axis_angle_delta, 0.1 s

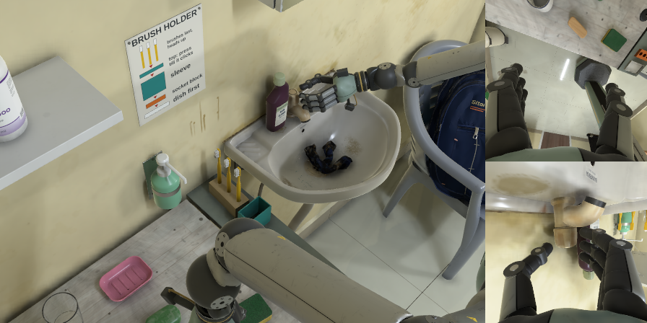R 703 -387 178, 81 49 -30, -52 85 0, 43, tips 0 -31 145, 23 29 147, 0 29 146, -23 29 147. L 460 445 339, 0 0 -100, 0 -100 0, 126, tips 0 76 145, 23 -74 147, 0 -74 147, -23 -74 147. Base. Camera 233 755 1259, 34 -57 -75, -85 -53 1

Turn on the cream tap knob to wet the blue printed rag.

right position: 1.6 1.0 -0.3; rotation: 0.24 0.26 -0.94 0.4; gripper: 4.3; thumb: 0.0 0.0 0.0; index: 0.0 0.0 0.0; middle: 0.0 0.0 0.0; ring: 0.0 0.0 0.0
left position: 0.1 0.0 0.0
base: 0.0 0.0 0.0
